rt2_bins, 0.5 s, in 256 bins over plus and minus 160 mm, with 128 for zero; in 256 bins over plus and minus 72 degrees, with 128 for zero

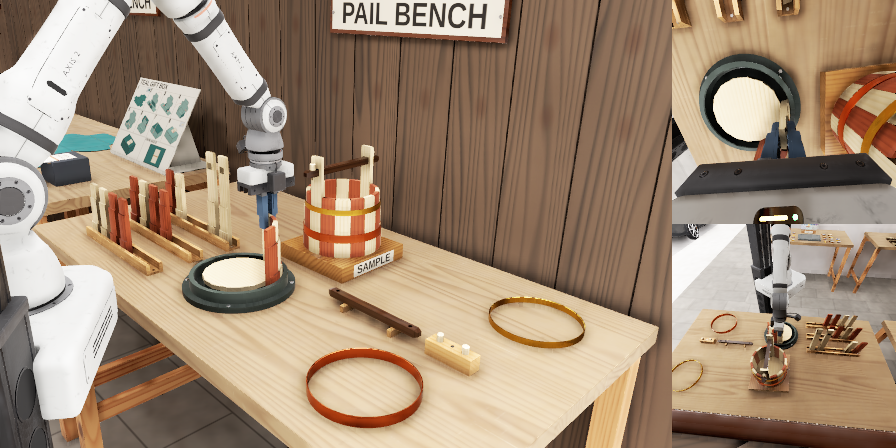R 371 -388 123, 0 0 -100, 57 -82 0, 9. Base. Camera -790 -354 547, 93 -14 -35, -15 -99 1

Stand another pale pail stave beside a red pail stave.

0 128 128 128 128 128 128 190 128 128 128
